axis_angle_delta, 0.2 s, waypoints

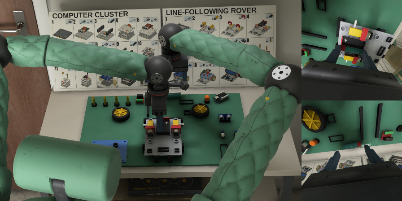R 867 -74 67, 0 0 -100, -29 96 0, 76. L 661 -71 73, 0 -1 -100, -98 -20 0, 64. Camera -556 -355 1190, 75 19 -64, 21 -98 -4

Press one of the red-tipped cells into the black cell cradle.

right position: 0.0 -0.1 -0.1; rotation: -0.18 -0.77 -0.62 0.3
left position: -0.1 0.0 -1.2; rotation: 0.96 -0.23 0.14 0.6; gripper: 5.4
